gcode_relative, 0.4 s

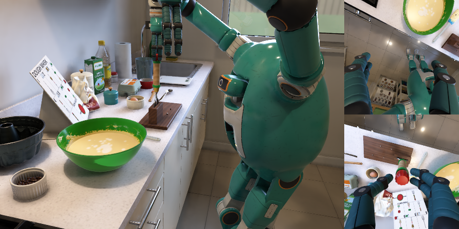R 410 -147 296, 1 -1 -100, 11 99 0, 36, tips 0 -27 145, 12 26 146, -12 26 147. L 424 279 399, 0 1 -100, 0 -100 -1, 126, tips 0 75 145, 12 -74 147, -12 -74 147. Base. Camera 522 978 497, -15 -92 -37, -99 15 2

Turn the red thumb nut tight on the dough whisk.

T1 G91 G1 X1.7 Y0.8 Z0.0 A-0.3 B0.1 C48.8 S35.6
